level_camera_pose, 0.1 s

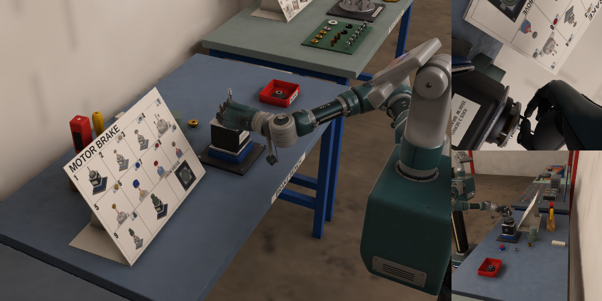R -2 861 1444, -20 12 97, -98 -6 -19, 0, tips 18 35 107, 19 54 108, 7 44 66, -10 41 59, -21 41 54. Base. Camera 1803, -1 57 82, 100 2 0
R499715611480512597402494481000t500500500i500500500m500500500r500500500l500500500 B500500500

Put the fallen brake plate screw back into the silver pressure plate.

Rt500503499i500497498m500500501
